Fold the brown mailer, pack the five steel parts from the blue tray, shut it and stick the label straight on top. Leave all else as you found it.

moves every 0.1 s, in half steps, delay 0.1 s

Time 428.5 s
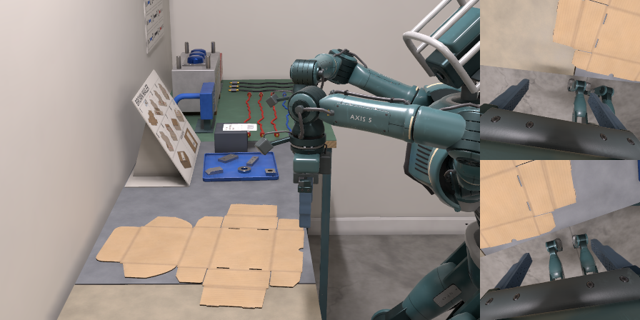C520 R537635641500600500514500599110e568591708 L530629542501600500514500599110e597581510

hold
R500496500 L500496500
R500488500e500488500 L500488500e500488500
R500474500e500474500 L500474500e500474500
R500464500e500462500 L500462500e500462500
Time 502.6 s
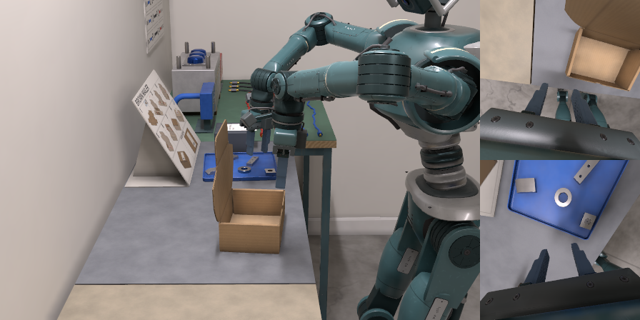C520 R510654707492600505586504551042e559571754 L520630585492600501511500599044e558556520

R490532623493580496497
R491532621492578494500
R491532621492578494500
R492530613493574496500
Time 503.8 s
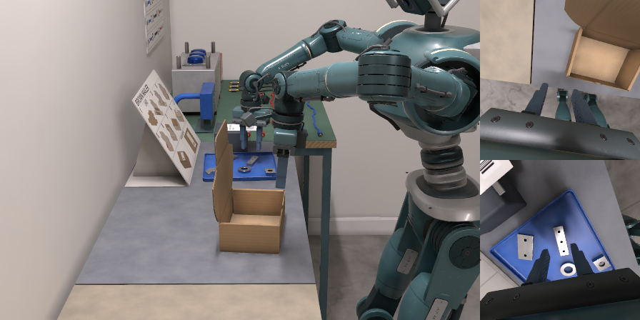C520 R507665746500600500594500466039e572578762 L520630585492600501511500599044e558557520

R506556502500502500500e486510493
R506556502
R502538501
R500518500
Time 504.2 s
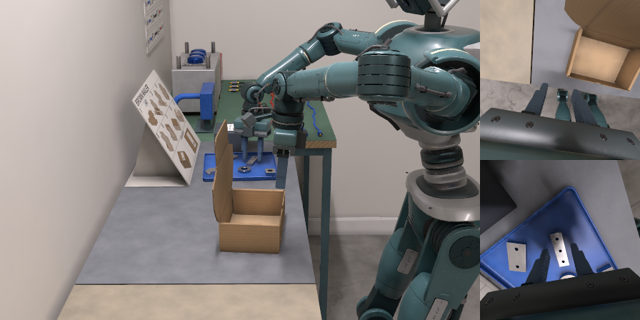C520 R508675747500600500594500465039e570580761 L520630585492600501511500599044e558557520

hold
hold
R500500500500500500461
hold
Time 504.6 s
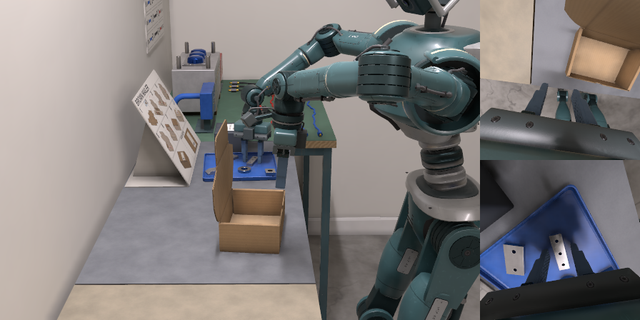C520 R508676747500600500594500465039e569581761 L520630585492600501511500599044e558557520

hold
hold
hold
hold
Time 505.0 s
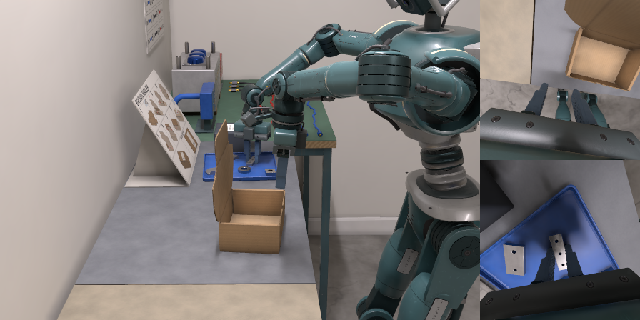C520 R508676747500600500594500465020e569581761 L520630585492600501511500599044e558557520

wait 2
R500468500
R500434500
R501406488500498500500
R503398471
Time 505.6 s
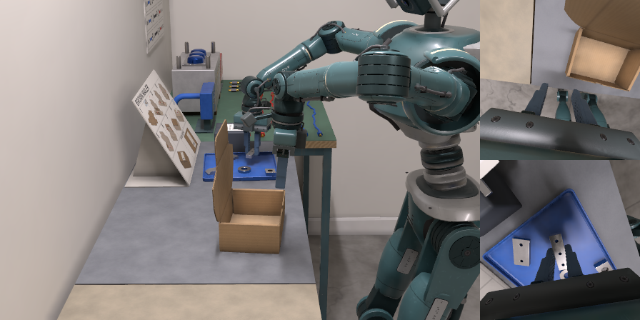C520 R508667746500600500594500465020e572579762 L520630585492600501511500599044e558557520

R502424432500496500500
R505460395500494500500e473480487
R508486373501494498500e457478478
R508494370498494499500
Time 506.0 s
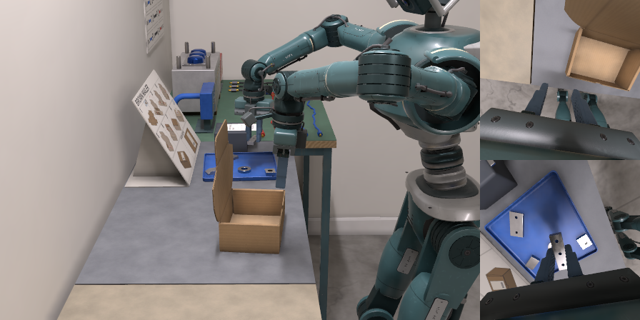C520 R509653729500600501595501469020e573574762 L520630585492600501511500599044e558557520

R509498369498494499500
R509496369498494499500
R508498370500494500500
R508498370500494500500e425488435
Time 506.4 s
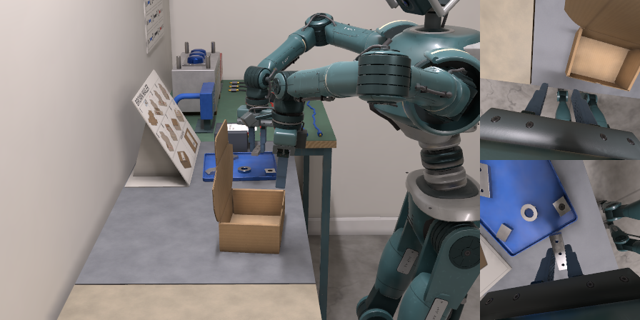C520 R511653701500600500596500473020e560572754 L520630585492600501511500599044e558557520

R506496369497494501500e427490426
R505496371497494501500e429494416
R502498371500494500500
R499496369500494500500
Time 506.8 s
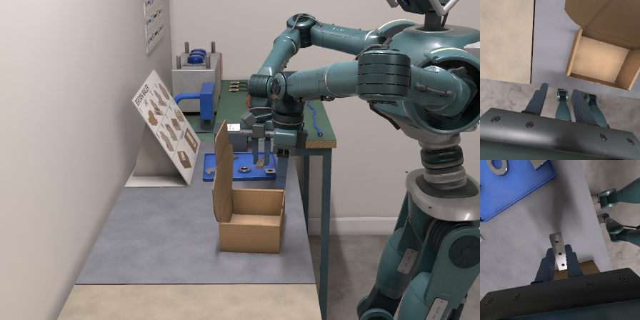C520 R512652673500600500597500477020e544570738 L520630585492600501511500599044e558556520

R499498369498494499500
R498498371497494501500
R495496371499494502500
R496498370499494502500e473504383
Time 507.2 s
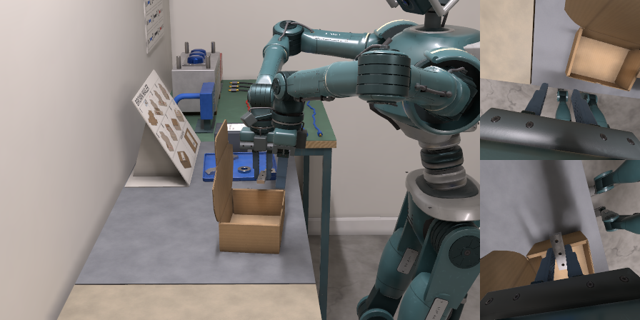C520 R511652645500600500598500481020e532572716 L520630585492600501511500599044e558557520

R496498370499494502500
R497500375500494500500
R498516392500494500500
R497532418
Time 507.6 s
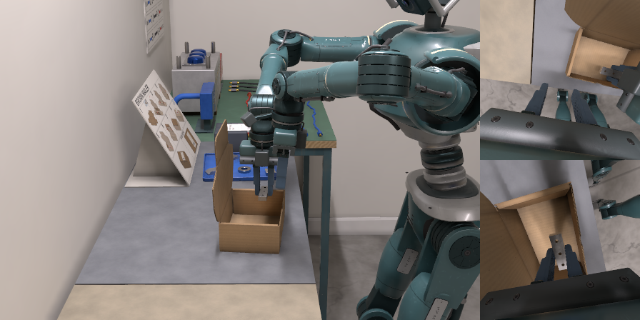C520 R511653616501600501599499486020e529576684 L520630585492600501511500599044e558557520

R496526456
hold
R499500502
hold
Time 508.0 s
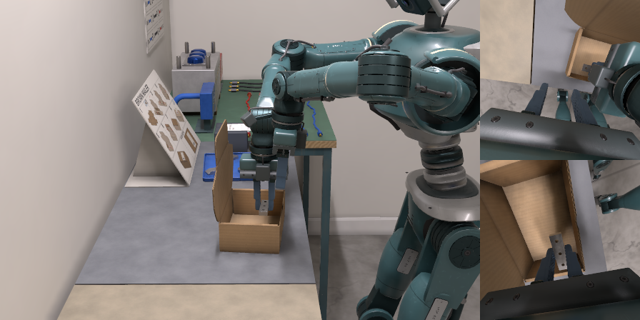C520 R511656610500600500599500487020e529579678 L520630585492600501511500599044e558557520

R499504502
R496534502
R496566502
R499580502
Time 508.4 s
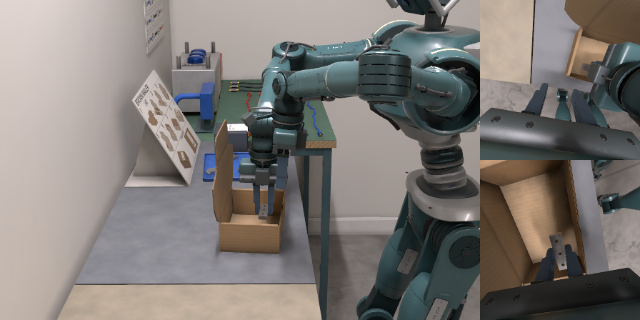C520 R510663610500600501599500487020e530583677 L520630585492600501511500599044e558557520

R500578500
R500556500
R500530500
R498510499
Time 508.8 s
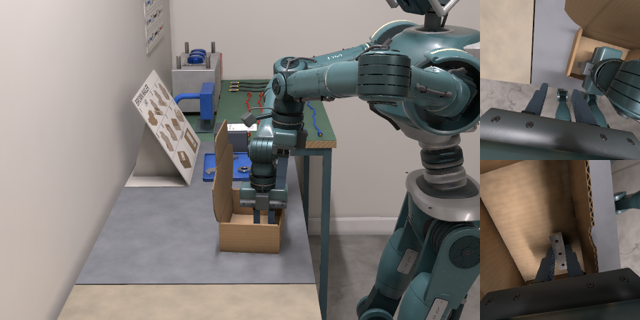C520 R510676610500600501599500487020e531591675 L520630585492600501511500599044e558557520

hold
hold
hold
R501500503498500499511
hold
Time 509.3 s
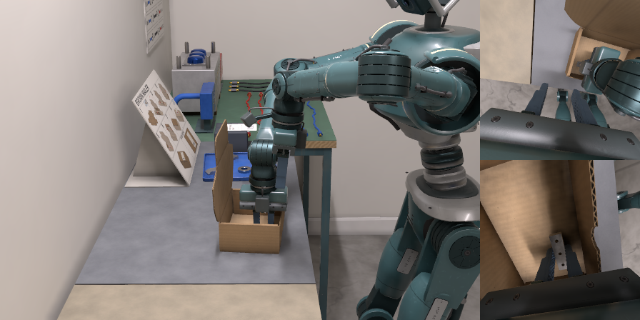C520 R510676610500600501599500487020e531591675 L520630585492600501511500599044e558557520

R500500500
hold
R500472500
R502422501
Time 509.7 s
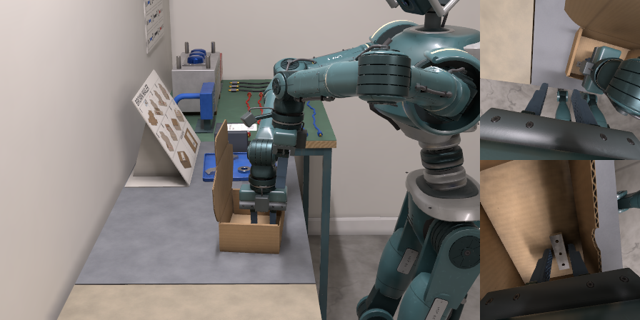C520 R510676610501600500599499487031e530590676 L520630585492600501511500599044e558557520

R500392517502502501503
R504396544502504501500
R506428577500508500506
R508464607500512500500
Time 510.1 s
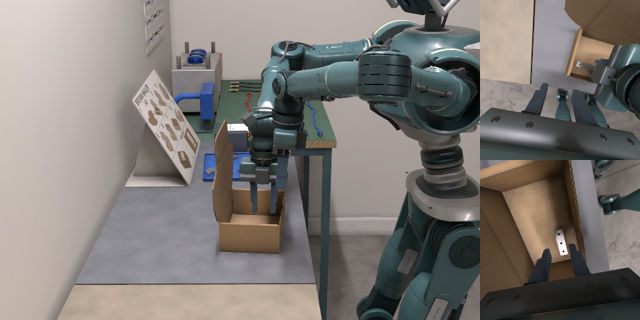C520 R511657614499600500599501485034e529579683 L520630585492600501511500599044e558557520

R510490625501514498504
R512500629501514498500e517480615
R512502626501514498505e526482612
R511502628501514498500e536484611
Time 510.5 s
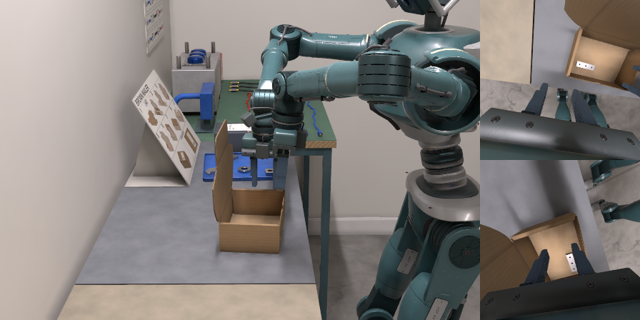C520 R512652639499600500597501476042e530572707 L520630585492600501511500599044e558557520

R511502628501514498504e546488611
R509500627500514500500
R506500627501514498503
R496500625501514498500
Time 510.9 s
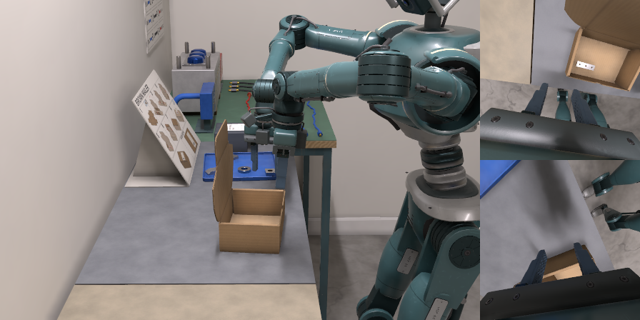C520 R515652666500600500594500466051e539569731 L520630585492600501511500599044e558557520

R481504625501514498500
R469504621500514500500e560502562
R461504619502514501500
R457504618502514501500
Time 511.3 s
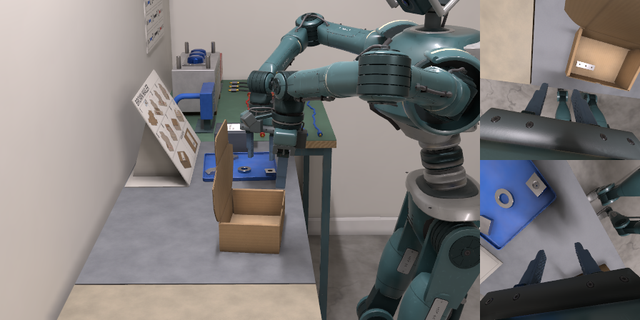C520 R510653695500600499589500455054e556570751 L520630585492600501511500599044e558556520

R457506618501514498500
R455504617501514498500
R455504617502514501500
R457504618502514501500e512502508
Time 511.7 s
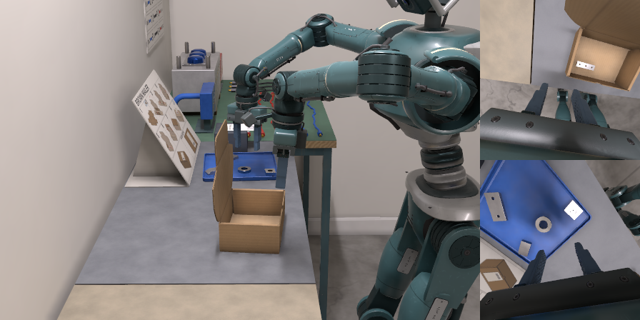C520 R502654718501600500585499447054e561573755 L520630585492600501511500599044e558557520

R457504618502512501500
R455504617502512501500
R462526602500514500500
R470560576500512500500
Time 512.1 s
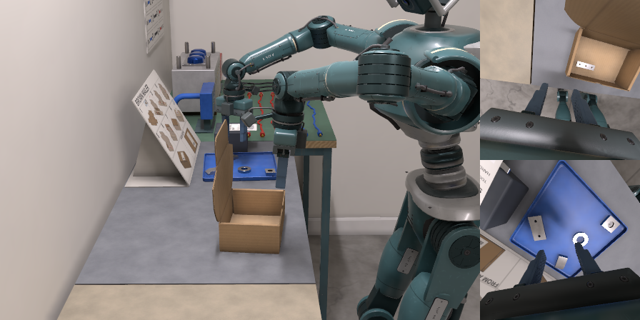C520 R492655743500600500580500439054e561575756 L520630585492600501511500599044e558556520

R482566545
R491538518502502501500
hold
hold
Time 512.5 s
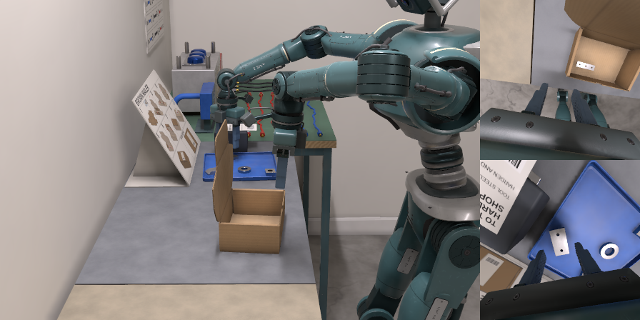C520 R488665755501600500576499435054e557581752 L520630585492600501511500599044e558556520

hold
R500500500
R500504500
R499530502500504500500
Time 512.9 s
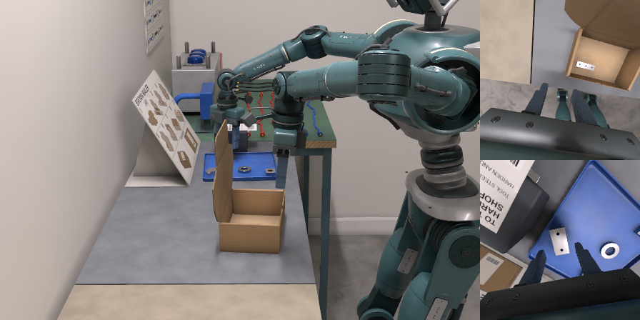C520 R488665754500600500576500435054e557581752 L520630585492600501511500599044e558556520

R499558502
R499558502500504500500
R500538500
R500516500
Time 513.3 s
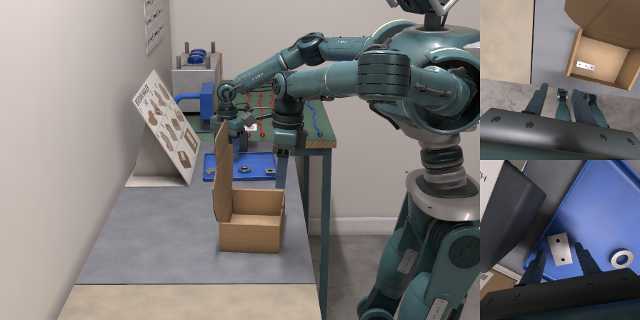C520 R488675755500600500574500433054e555586750 L520630585492600501511500599044e558556520

hold
hold
R500500500500500500460
R500500500500500500460
R500500500500500500460
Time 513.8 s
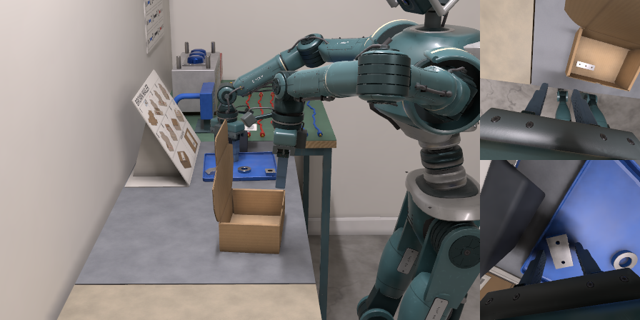C520 R488676755500600500574500433047e554587750 L520630585492600501511500599044e558556520

R500500500500500500460
R500500500500500500466
hold
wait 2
R500470500
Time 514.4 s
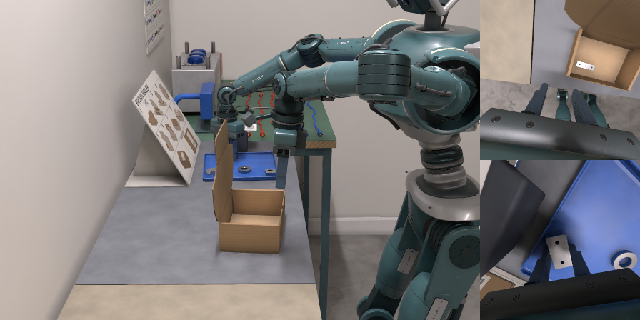C520 R488676755500600500574500433033e554587750 L520630585492600501511500599044e558556520

R500438500500498500500
R502408494500496500500
R510400478500494500500e526446522 Le500502500
R522422442500492500500e532452521
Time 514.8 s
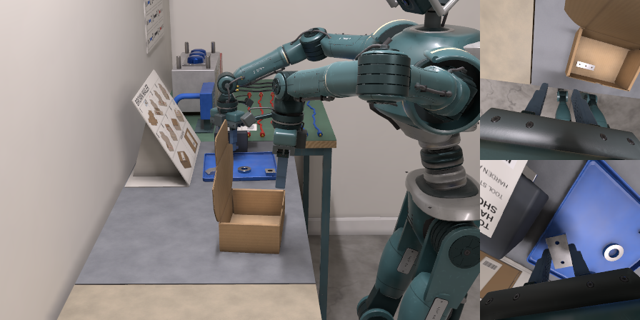C520 R488665754500600500575500434033e557581753 L520630585492600501511500599044e558556520

R535456408500488500500e525470517
R540480390501484498500e518480509
R544492385498484499500e500486500
R545498383498484499500
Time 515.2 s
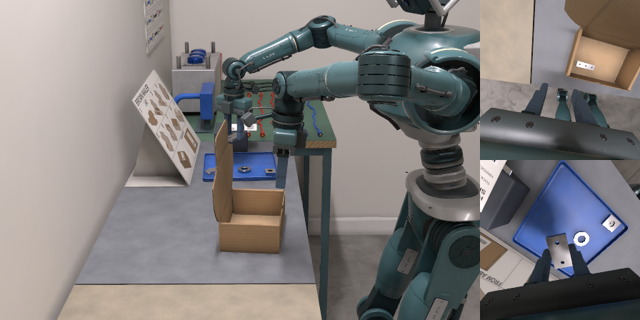C520 R494653737499600501580501441033e562574756 L520630585492600501511500599044e558557520

R543498382498484499500
R543498382498482499500
R543498382500482500500
R544498385500484500500e460486466
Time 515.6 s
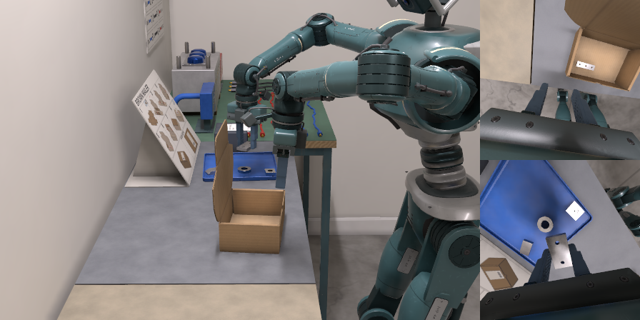C520 R504653712500600500587500451033e560572754 L520630585492600501511500599044e558556520

R542496384498484499500
R536496382498484499500
R530498380498484499500
R518498377500484500500
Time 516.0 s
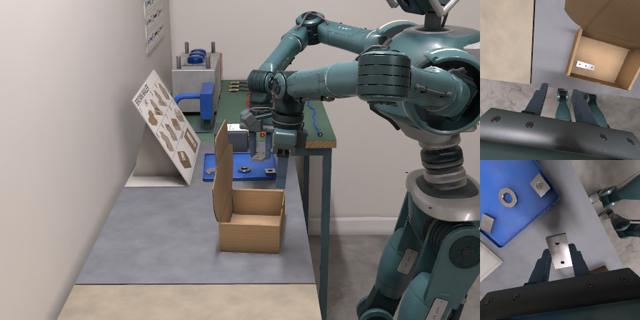C520 R514652684500600500593500463033e547570742 L520630585492600501511500599044e558557520

R504496375500484500500e434496408
R495496374498484499500e440498402
R492496376498484499500e448504395
R492498376500484500500e458506394
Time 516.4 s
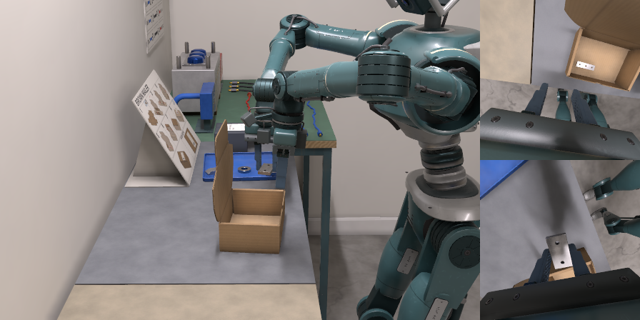C520 R515652660500600500596500473033e537569726 L520630585492600501511500599044e558557520

R493502382499484502500
R493516399499486502500
R495528422499490502500
R496524459
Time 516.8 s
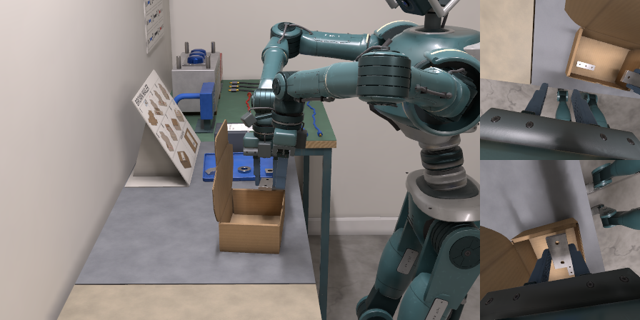C520 R513653635500600501599500485033e529572703 L520630585492600501511500599044e558557520

R496508488
hold
hold
hold
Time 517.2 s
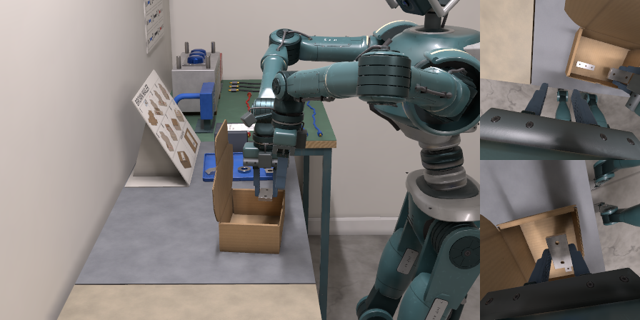C520 R513656630500600500599500487033e528575698 L520630585492600501511500599044e558557520

hold
R500534500
R500570500
R501584498
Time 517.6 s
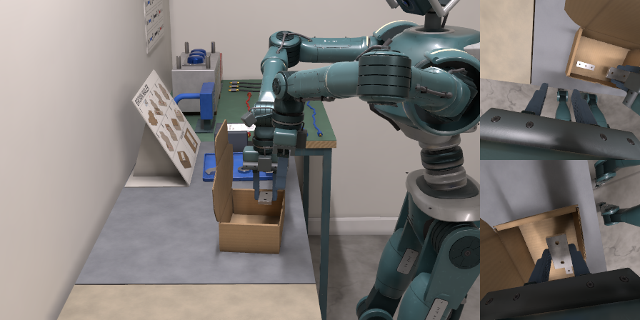C520 R513664630500600500599500487033e528579697 L520630585492600501511500599044e558557520

R500576500
R502554501500498500500
R500530500
R498512499
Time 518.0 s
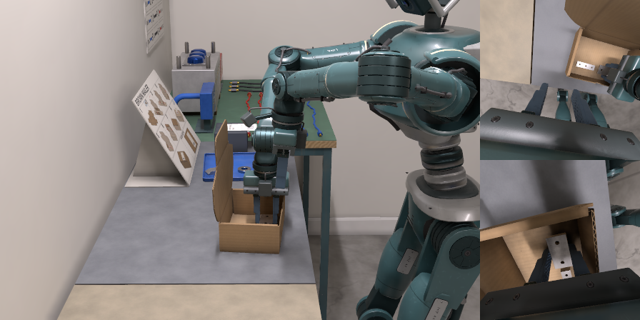C520 R513676630500600500599500487033e528587694 L520630585492600501511500599044e558557520

hold
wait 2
R500500500500500500511
hold
hold
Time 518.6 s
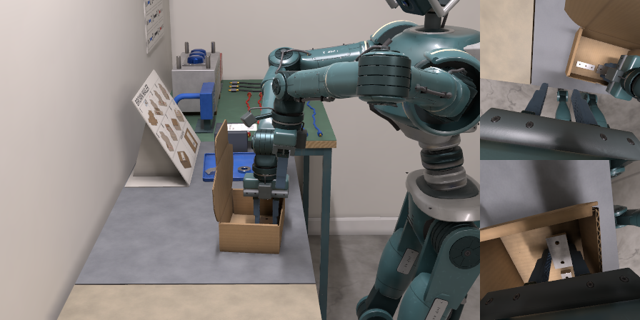C520 R513676630500600500599500487037e528587694 L520630585492600501511500599044e558557520

hold
R502470501
R501418503
R498390521500492500503e502428537
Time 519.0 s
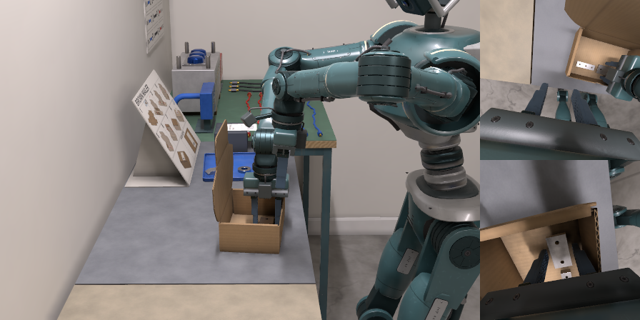C520 R513672630500600500599500487044e528582696 L520630585492600501511500599044e558557520

R500396550500478500500e509426562
R499428584500464500506
R499466613501452498500
R496488628501444498505
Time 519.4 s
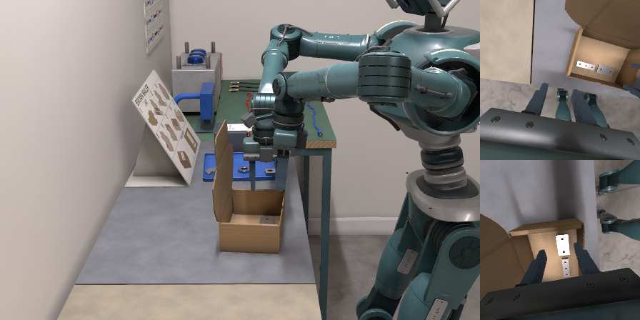C520 R512654640499600500600501502052e530572707 L520630585492600501511500599044e558557520

R496500632501442498500
R495502629502442501503
R492502630502442501500e559496595
R487504631503442499500e559498581
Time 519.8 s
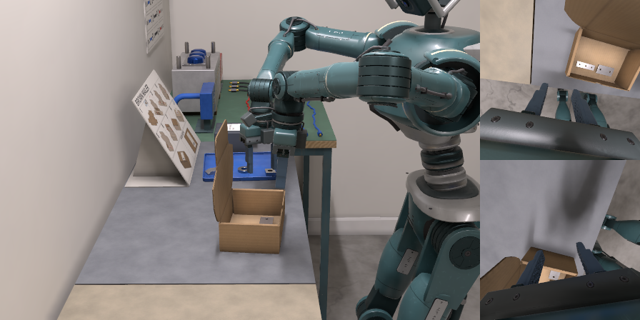C520 R511652671499600499588501548060e543571737 L520630585492600501511500599044e558557519

R479504628501442498500e562500573
R475506627501442498500
R472504628502442501500
R475508627502442501500
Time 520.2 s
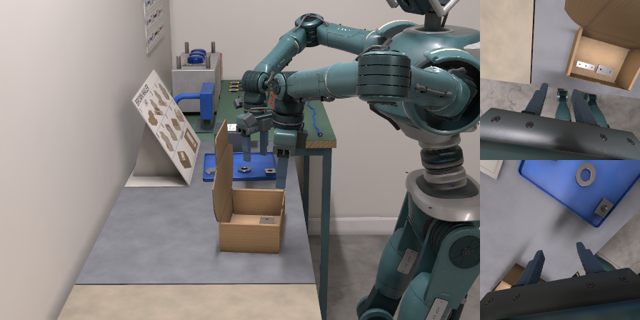C520 R507653695500600499564500577060e553571748 L520630585492600501511500599044e558557520

R475510627503442499500
R477528613503446499500
R482560584502452501500e507522507
R490566551500466500500e498518499
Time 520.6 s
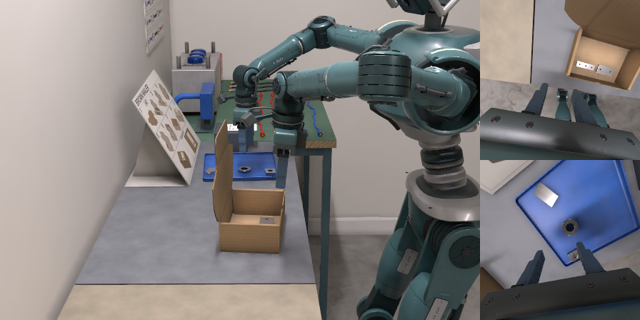C520 R502656721500600500528500596060e562575756 L520630585492600501511500599044e558557520

R495536521502484501500
R498508503502496501500
hold
hold
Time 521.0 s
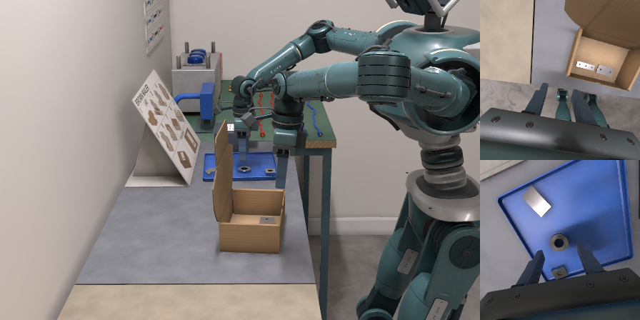C520 R501665728500600500513500599060e562577756 L520630585492600501511500599044e558557520

hold
R501532498
R502560497
R501558498
